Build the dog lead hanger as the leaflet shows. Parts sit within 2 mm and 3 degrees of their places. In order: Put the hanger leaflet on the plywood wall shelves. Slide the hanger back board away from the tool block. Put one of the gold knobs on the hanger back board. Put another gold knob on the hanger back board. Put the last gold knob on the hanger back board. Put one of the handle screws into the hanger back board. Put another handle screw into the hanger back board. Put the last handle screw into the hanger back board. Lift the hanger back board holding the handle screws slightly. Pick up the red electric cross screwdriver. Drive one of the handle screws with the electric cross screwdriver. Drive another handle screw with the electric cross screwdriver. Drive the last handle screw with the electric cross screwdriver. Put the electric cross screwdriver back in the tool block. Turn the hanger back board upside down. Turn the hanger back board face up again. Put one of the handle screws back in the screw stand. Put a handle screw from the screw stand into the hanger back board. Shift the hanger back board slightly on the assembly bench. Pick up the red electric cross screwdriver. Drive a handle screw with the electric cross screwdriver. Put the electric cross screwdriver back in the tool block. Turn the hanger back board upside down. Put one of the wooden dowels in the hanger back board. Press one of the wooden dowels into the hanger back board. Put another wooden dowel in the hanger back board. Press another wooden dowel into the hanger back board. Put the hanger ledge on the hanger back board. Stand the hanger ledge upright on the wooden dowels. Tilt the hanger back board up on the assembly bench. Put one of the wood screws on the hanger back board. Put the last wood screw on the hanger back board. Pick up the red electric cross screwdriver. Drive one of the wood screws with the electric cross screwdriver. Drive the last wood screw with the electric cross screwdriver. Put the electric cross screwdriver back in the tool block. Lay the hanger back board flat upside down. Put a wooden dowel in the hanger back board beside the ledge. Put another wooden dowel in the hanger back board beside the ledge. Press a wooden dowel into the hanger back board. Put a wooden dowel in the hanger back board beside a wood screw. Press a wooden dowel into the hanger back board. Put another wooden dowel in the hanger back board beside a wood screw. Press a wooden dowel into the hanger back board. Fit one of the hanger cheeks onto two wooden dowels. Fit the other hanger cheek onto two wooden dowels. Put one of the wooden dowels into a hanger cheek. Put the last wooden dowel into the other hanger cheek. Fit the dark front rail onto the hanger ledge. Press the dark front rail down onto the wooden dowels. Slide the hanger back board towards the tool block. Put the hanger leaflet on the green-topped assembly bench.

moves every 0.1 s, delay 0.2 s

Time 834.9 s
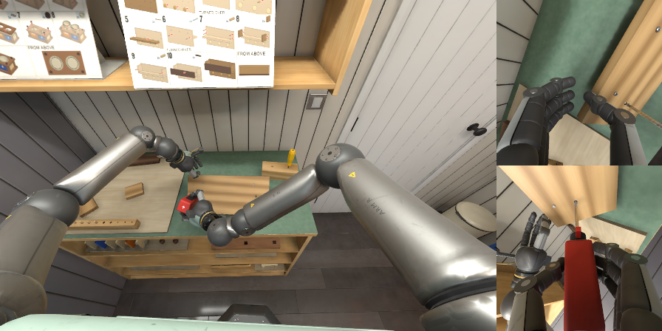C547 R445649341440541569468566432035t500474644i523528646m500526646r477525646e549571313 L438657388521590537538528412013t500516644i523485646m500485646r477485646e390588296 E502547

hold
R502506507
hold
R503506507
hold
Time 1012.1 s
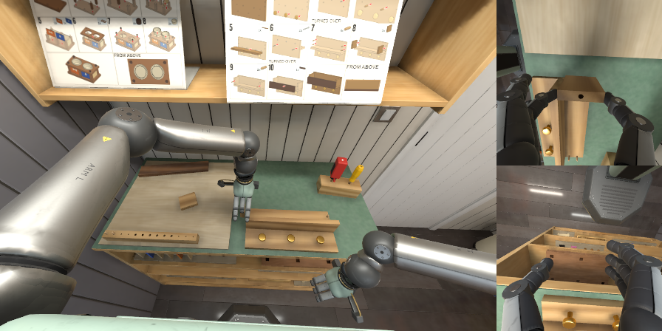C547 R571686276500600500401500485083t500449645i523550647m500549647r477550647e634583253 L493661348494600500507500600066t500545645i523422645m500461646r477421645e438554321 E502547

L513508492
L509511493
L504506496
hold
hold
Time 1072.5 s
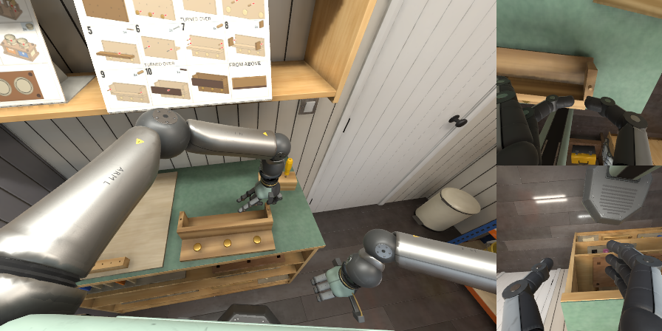C547 R570685276499600500401499485083t500449645i523550647m500549647r477550647e633582252 L514659343495600500599505514014t500517629i523399631m500485630r477399630e455554320 E502547

B486554541
B487553541
B489546535
B492534526
B495518515
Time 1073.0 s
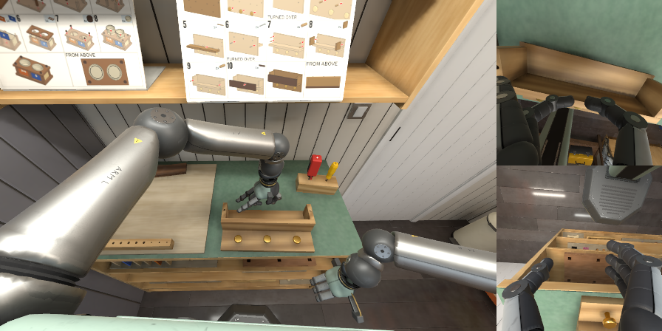C547 R572684276501600500401501485083t500449645i523550647m500549647r477550647e640582251 L515658343497600500599503514014t500517629i523399631m500485630r477399630e462554320 E502547

hold
hold
hold
hold
hold
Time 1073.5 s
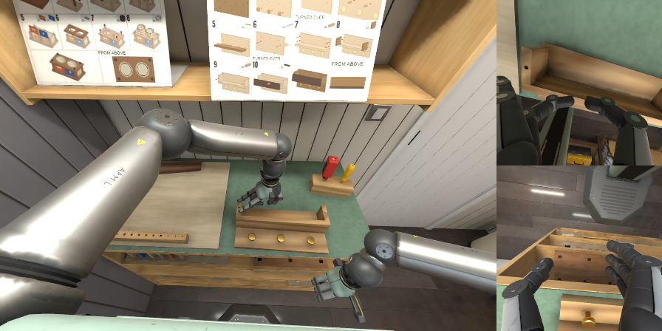C547 R572684276500600500401500485083t500449645i523550647m500549647r477550647e635582253 L515659343496600500599504514014t500517629i523399631m500485630r477399630e457554320 E502547

hold
hold
hold
hold
hold
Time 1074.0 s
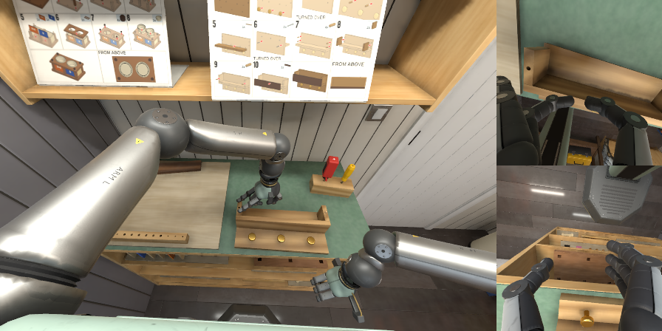C547 R571684276500600500401500485083t500449645i523550647m500549647r477550647e635582253 L515658343496600500599504514014t500517629i523399631m500485630r477399630e457554319 E502547

L486500498500497500500t500501500m500499500
L472501496500493500500
L459502495500489499500
L452503493501487499500m500499500
L446503493501485500500
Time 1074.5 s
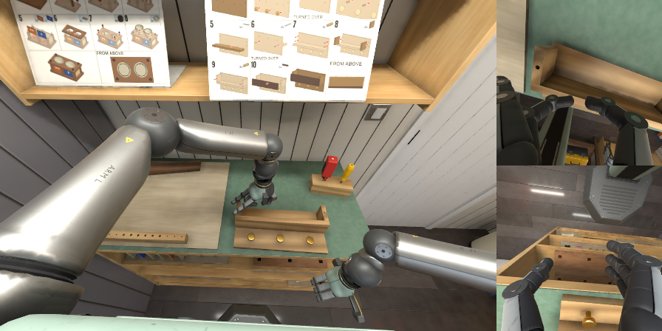C547 R571684276500600500401500485083t500449645i523550647m500549647r477550647e634582253 L507659342496600499598504521015t500518629i523399631m500485631r477399630e450554320 E502547

L445503492500485500500
L445503492500485500500
L443504492500484500500
L443504492500484500500
L443504493500484500500
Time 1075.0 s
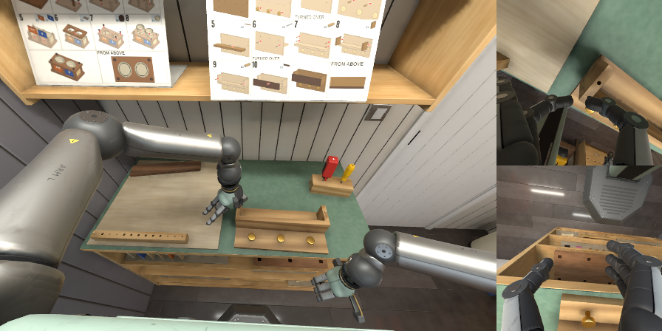C547 R571684276500600500401500485083t500449645i523550647m500549647r477550647e634582253 L479661339497600499588503547016t500518629i523399631m500484631r477399630e422555319 E502547

L442504492500483500500e452499479
L443504492500483499500e455498477
L443503492500483500500
L445503493500483500500
L445503493500483500500
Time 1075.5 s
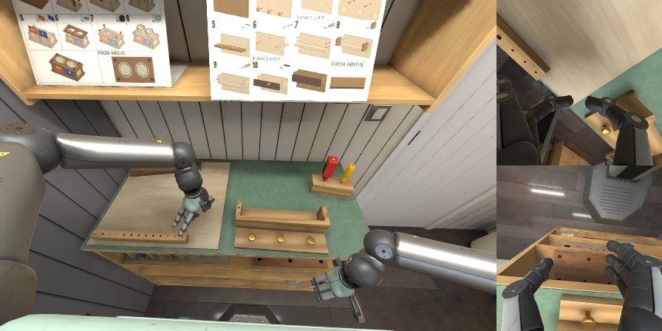C547 R571684276500600500401500485083t500449645i523550647m500549647r477550647e635582253 L451664335498600499571502570016t500518629i523399631m500484631r477399630e395555309 E502547

L444504492500482500500
L442504492500482500500
L444504492500483500500
L444504492500482500500e475498468
L444504492500482500500e479498470
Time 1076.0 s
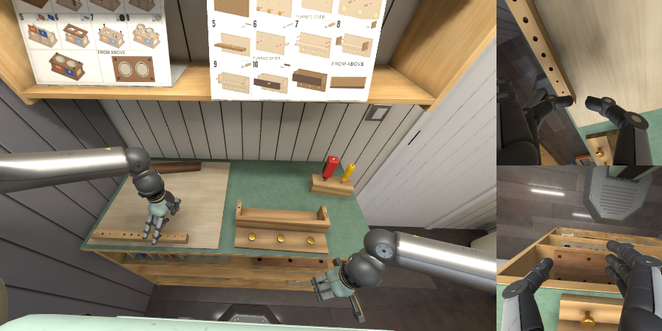C547 R571684276500600500401500485083t500449645i523550647m500549647r477550647e635582253 L418666332499600498542502591016t500518629i523399631m500484631r477399630e375556292 E502547

L444503493500483500500e482499472
L445503493500484500500e485501474
L444504492500485501500e488502478
L444504491500485501500e490500479
L443504492500485500500
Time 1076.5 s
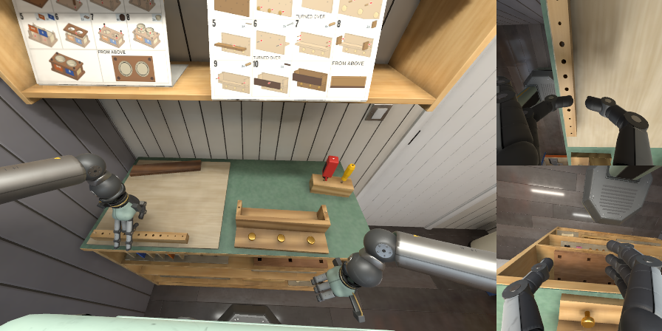C547 R571684276500600500401500485083t500449645i523550647m500549647r477550647e635582253 L388668328500600498511502599016t500518629i523399631m500484631r477399630e363555275 E502547

L445503493500485500500
L446503493500486500500
L447503493500486500500
L453503493500487501500
L461504494500490501500
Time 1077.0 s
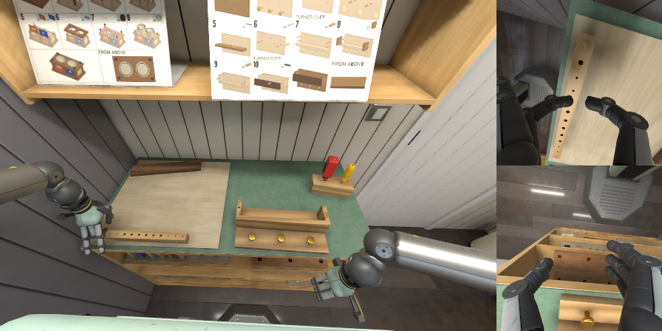C547 R571684276500600500401500485083t500449645i523550647m500549647r477550647e635582253 L357671325501600497484503599016t500518629i523399631m500484631r477399630e359556266 E502547

L475508496500494500500
L488510498500496500500
L497507498
hold
hold
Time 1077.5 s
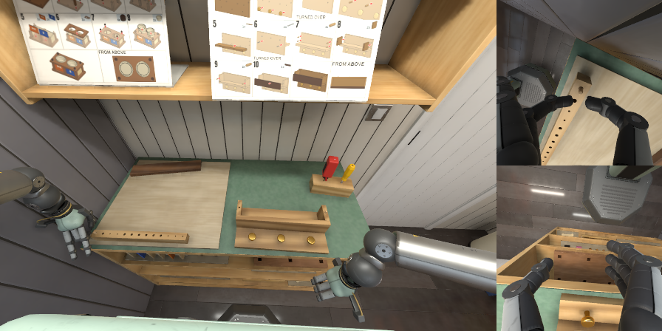C547 R571684276500600500401500485083t500449645i523550647m500549647r477550647e635582253 L342674323502600497470503595016t500518629i523399631m500484631r477399630e360559267 E502547

L501498499
hold
hold
hold
hold
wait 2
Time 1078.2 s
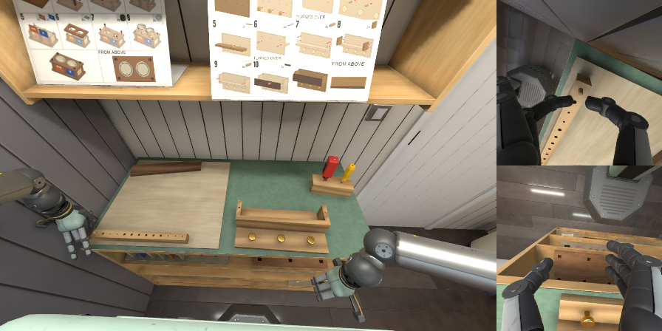C547 R571684276500600500401500485083t500449645i523550647m500549647r477550647e635582253 L342675323501600497470503595016t500518629i523399631m500484631r477399630e359559267 E502547

hold
hold
hold
L502499499
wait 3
L501506499
L500513499
L501514499
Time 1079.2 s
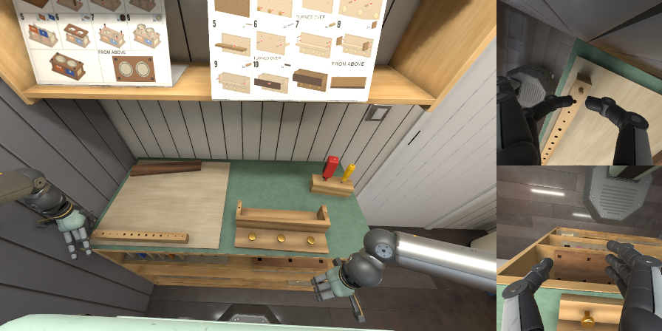C547 R571684276500600500401500485083t500449645i523550647m500549647r477550647e635582253 L342675323501600497470503595016t500518629i523399631m500484631r477399630e359559267 E502547

L501511499
L501505499
hold
hold
L501499499
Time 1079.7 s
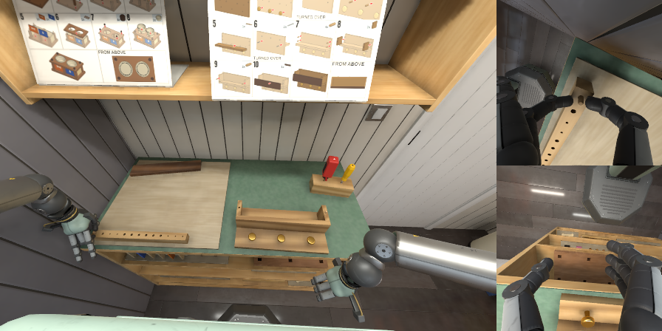C547 R571684276500600500401500485083t500449645i523550647m500549647r477550647e635582253 L342681322501600497470503595016t500518629i523399631m500484631r477399630e361562269 E502547

hold
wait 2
L500499500t500496500i500498498m500503500
L500499501t500495500m500505500
Lt500495500m500505500
Lt500496500i500498498m500505500
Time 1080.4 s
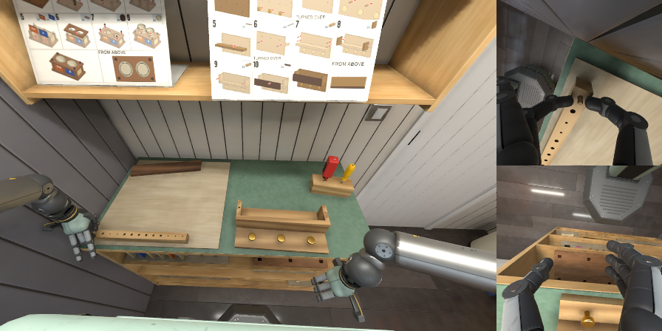C547 R571684276500600500401500485083t500449645i523550647m500549647r477550647e635582253 L342681323501600497470503595014t500516629i523399631m500485631r477399630e361562270 E502547

L500493498t500496500m500505500
L501487498t500499500m500502500
L501480499t500500498i500499499m500503498r500500499e497489496
L501477499499501501500t500499497i500502501m500505496r500503502
L504479500499502501500i500504504r500505504
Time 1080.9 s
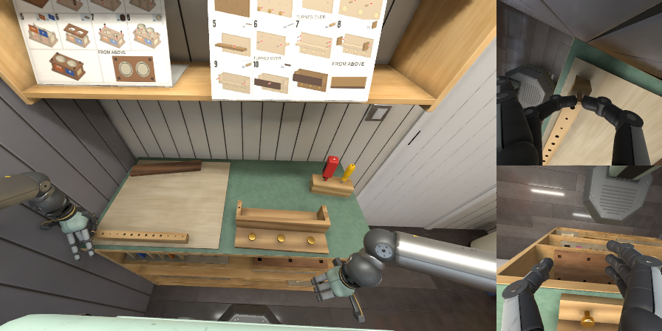C547 R571684276500600500401500485083t500449645i523550647m500549647r477550647e635582253 L342678323501600497470503595005t500512630i523400631m500490631r477399630e360561269 E502547

L509485500500503500500t500497499i500505504m500505498r500505504
L515490502500505500500i500504503r500503502
L522493502500507500500r500501501
L533492505500511500500t500497499i500504502
L543490506500515500500i500503502r500499499
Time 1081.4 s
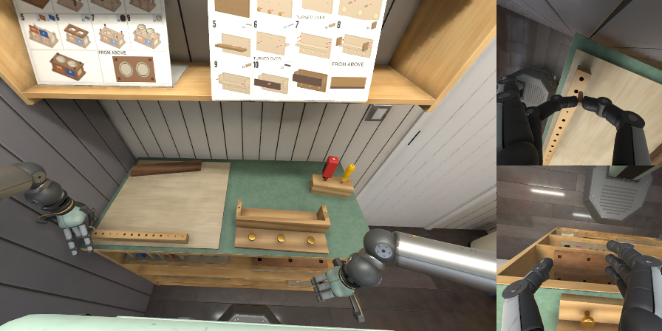C547 R571684276500600500401500485083t500449645i523550647m500549647r477550647e635582253 L347670324500600497476503597004t500513629i523406637m500491630r477409639e359557266 E502547

L550489507500517500500i500504502
L553489507500518500500i500505503
L552489507500518499500r500502501
L553488507500518499500i500505503r500504502e507495517
L552489507501518500500e509494522
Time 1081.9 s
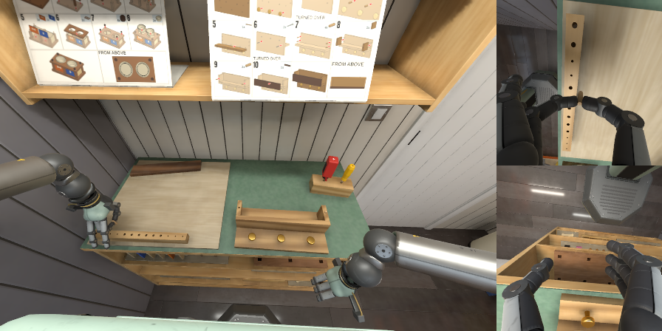C547 R571684276500600500401500485083t500449645i523550647m500549647r477550647e635582253 L371666328499600497505503600004t500512629i523412640m500491630r477409638e359555268 E502547

L553489508501518500500r500504502
L553490507500518499500i500502501r500505502
L551492506500518499500
L551493507500519500500
L550494507500518500500
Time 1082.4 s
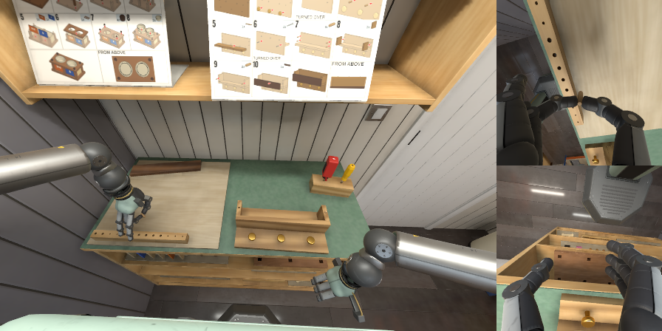C547 R571684276500600500401500485083t500449645i523550647m500549647r477550647e635582253 L399660332499600498538502592004t500512629i523417643m500491630r477416642e364552278 E502547

L551496507500518500500e526496534
L550497507500518500500e529497533
L550498507500518500500e531498533
L549499506500518500500e533499531
L549499507500518500500
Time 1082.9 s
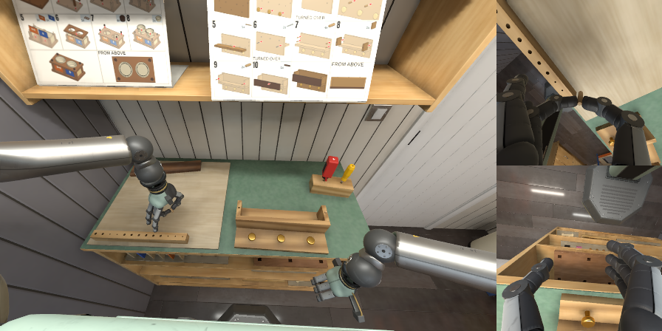C547 R571684276500600500401500485083t500449645i523550647m500549647r477550647e635582253 L423658336498600498564503576004t500512629i523417643m500491630r477418642e377551295 E502547

L549499507500518500500
L550499507500519500500
L550499507500519499500
L549500507500518500500
R499499499 L550500507500518500500
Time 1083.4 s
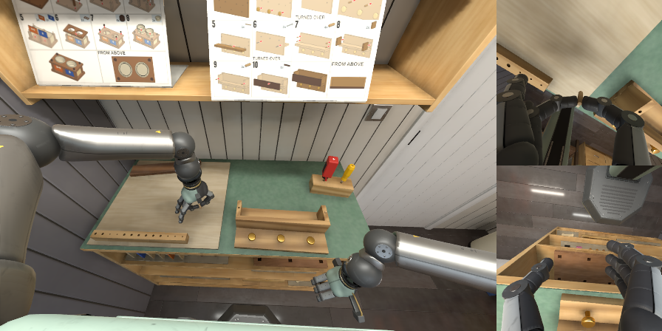C547 R571684276500600500401500485083t500449645i523550647m500549647r477550647e635582253 L450658340497600499587503550004t500512629i523417643m500491630r477418642e396551310 E502547

L550499507500518500500
L550499507500517500500
L546501506500512500500e547501510
L539504505500506499500e540503507
L524509503501502499500
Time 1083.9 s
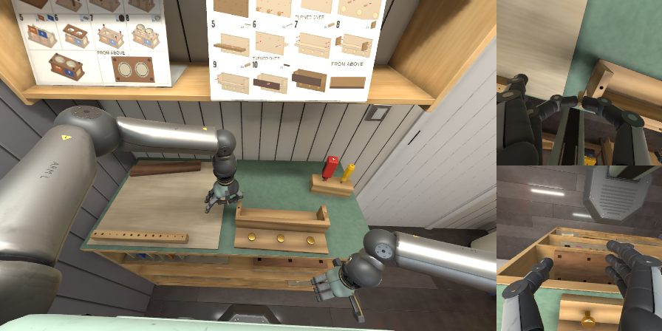C547 R571684276500600500401500485083t500449645i523550647m500549647r477550647e635582253 L480658345496600499599504516004t500512629i523417643m500491630r477418642e421552319 E502547

L510513501
L500510499500500500500
hold
hold
L499499499
